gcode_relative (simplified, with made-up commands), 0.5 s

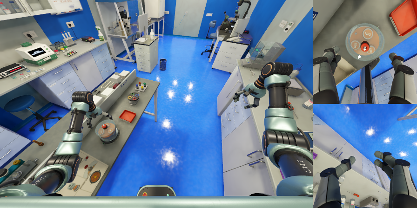R 564 -527 333, 8 -2 -100, 88 46 6, 45, tips 0 -31 146, 12 30 147, -12 31 147. L 519 379 192, 0 0 -100, 44 -90 0, 119, tips 0 69 147, 12 -67 147, -12 -67 147. Base. Head 0 48. Camera 134 -1 808, 67 0 -75, 0 -100 0

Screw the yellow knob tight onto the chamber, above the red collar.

T1 G91 G1 X-1.1 Y-0.2 Z0.3 A0.0 B0.0 C0.0 S45.1
T2 G91 G1 X-0.8 Y0.0 Z0.4 A0.0 B0.0 C0.0 S126.1
T2 M100 (thumb) 0.0 3.0 -0.8
T2 M100 (index) 0.0 -4.7 -0.5
T2 M100 (middle) 0.0 -4.0 -1.2
M100 (base) 9.8 0.1 0.4
